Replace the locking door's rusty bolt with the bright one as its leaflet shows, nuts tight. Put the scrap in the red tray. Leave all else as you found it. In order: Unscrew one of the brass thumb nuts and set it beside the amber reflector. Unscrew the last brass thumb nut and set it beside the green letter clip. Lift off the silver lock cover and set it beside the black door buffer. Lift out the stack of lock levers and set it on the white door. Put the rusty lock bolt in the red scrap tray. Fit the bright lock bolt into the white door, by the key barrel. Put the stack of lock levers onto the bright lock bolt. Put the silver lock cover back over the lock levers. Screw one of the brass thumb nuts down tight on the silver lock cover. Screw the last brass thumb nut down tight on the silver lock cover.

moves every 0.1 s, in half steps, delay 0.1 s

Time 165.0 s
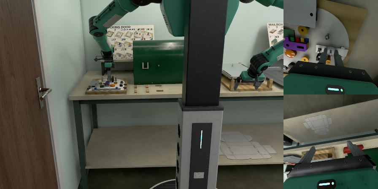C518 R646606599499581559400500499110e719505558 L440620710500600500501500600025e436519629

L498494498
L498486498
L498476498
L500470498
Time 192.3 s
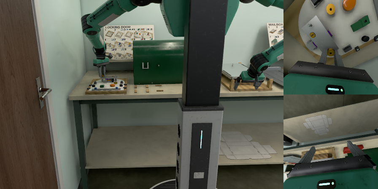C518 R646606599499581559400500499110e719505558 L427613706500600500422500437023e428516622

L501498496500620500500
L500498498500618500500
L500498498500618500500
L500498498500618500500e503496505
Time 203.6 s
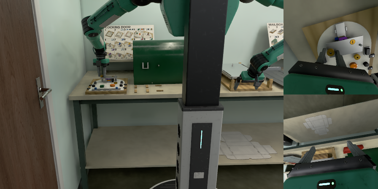C518 R646606599499581559400500499110e719505558 L427613705500600500591500459033e429518621

L500498498502510500500e499494504
L500498498502548500500
L500498498500590500500
L500498498500612500500
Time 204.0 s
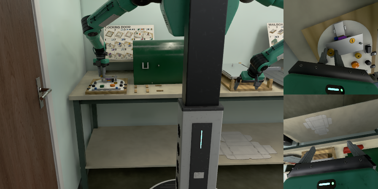C518 R646606599499581559400500499110e719505558 L427613705500600501580500439024e428518621

L500498498500618500500e501494506
L500498498500620500500
L500498498500620500500
L500498498500618500500
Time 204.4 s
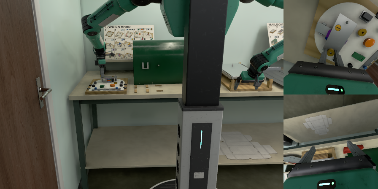C518 R646606599499581559400500499110e719505558 L427613705500600500517500402024e428517622

L500498498500618500500e503496505
L501498496500618500500
L501498496500620500500
L501498496500620500500
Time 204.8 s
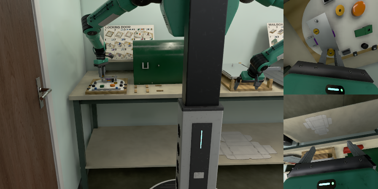C518 R646606599499581559400500499110e719505558 L427613706500600500429501429024e428516622

L501498496500618500500e503494507
L500498498500618500500
L500498498500620500500
L500498498500620500500
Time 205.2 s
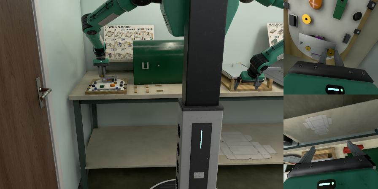C518 R646606599499581559400500499110e719505558 L427613706500600500400500497024e428515622

L500498498500618500500e503498505
L500498498500618500500
L500498498500620500500
L500498498500620500500e503496505
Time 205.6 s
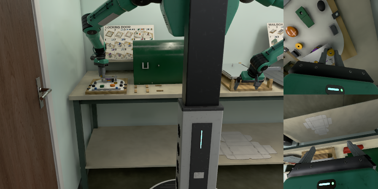C518 R646606599499581559400500499110e719505558 L427614706500600500432500574024e428515622

L500498498500620500500
L500498498500618500500
L500498498500618500500
L500498498500620500500e503494507
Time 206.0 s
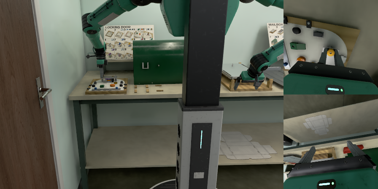C518 R646606599499581559400500499110e719505558 L427614705500600500522500598024e428515623

L500498498500620500500
L500498498500618500500
L500498498502610500510
L500498498502570500509
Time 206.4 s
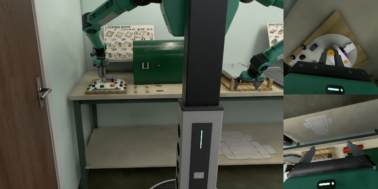C518 R646606599499581559400500499110e719505558 L427614705500600500588500547024e428514623

L498498498500528500500
hold
L500498498500492500500
L501498496500452500500e501496504
